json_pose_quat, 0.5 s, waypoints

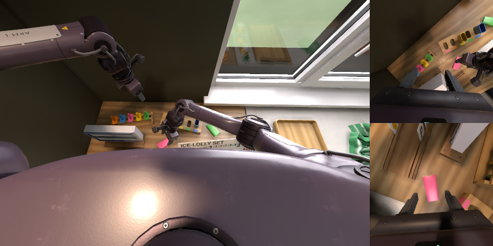R 349 111 95, -16 31 -94, 87 49 1, 68. L 486 222 342, 13 0 -99, -70 -71 -9, 68. Base. Head 0 66. Camera 116 3 849, 40 0 -92, 0 -100 0
{"right": {"position": [0.349, 0.111, 0.095], "rotation": [0.148, -0.497, -0.850, -0.094], "gripper": 0.068}, "left": {"position": [0.486, 0.222, 0.342], "rotation": [0.024, -0.922, 0.382, -0.063], "gripper": 0.068}, "base": [0.000, 0.000, 0.000], "head": [0.001, 1.153]}

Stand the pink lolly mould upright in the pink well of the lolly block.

{"right": {"position": [0.345, 0.122, 0.071], "rotation": [0.128, -0.460, -0.876, -0.066]}, "left": {"position": [0.486, 0.221, 0.342], "rotation": [0.024, -0.921, 0.383, -0.062]}}
